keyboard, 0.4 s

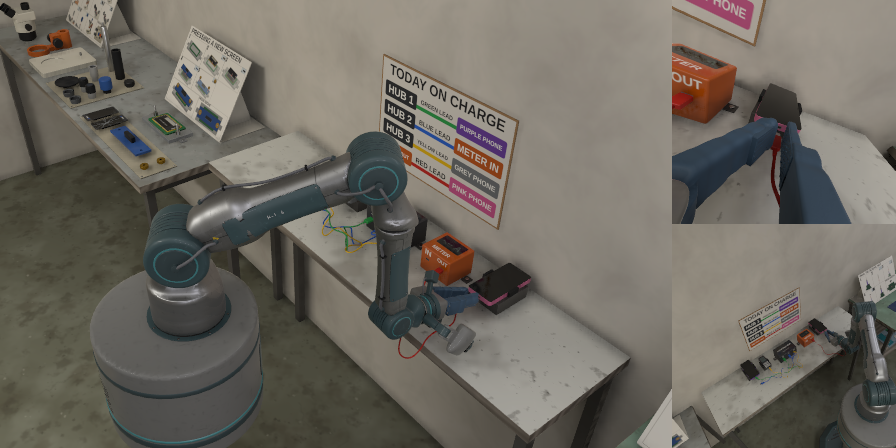R 331 1117 1221, 81 27 53, 57 -11 -81, 10. Base. Camera 2024, 1 59 80, 100 -1 0

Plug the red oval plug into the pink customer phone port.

> d5 w4 x4
